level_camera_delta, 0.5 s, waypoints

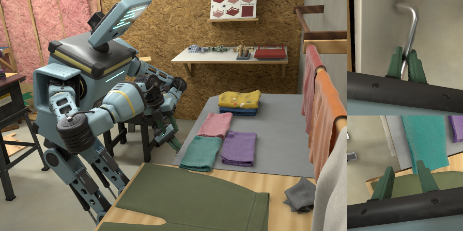R -51 530 1175, 32 93 17, 92 -26 -30, 40. L -19 757 1428, 62 73 -29, -70 68 20, 12. Base. Camera 1512, -3 38 93, 100 7 0

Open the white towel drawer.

R500500500 L484503504501501502494
